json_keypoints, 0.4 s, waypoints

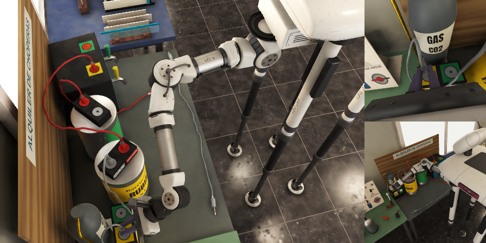R 810 420 204, 76 4 -65, 5 -100 0, 16. Base. Camera 708 740 1305, -13 -51 -85, -97 24 0
{"arm": {"points": [718.9, 415.2, 282.2, 809.1, 437.7, 204.3, 810.8, 402.2, 204.2]}, "base": [0.0, 0.0, 0.000]}

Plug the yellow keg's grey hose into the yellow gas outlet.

{"arm": {"points": [719.2, 416.1, 272.1, 809.6, 430.2, 193.8, 810.6, 410.0, 193.9]}}
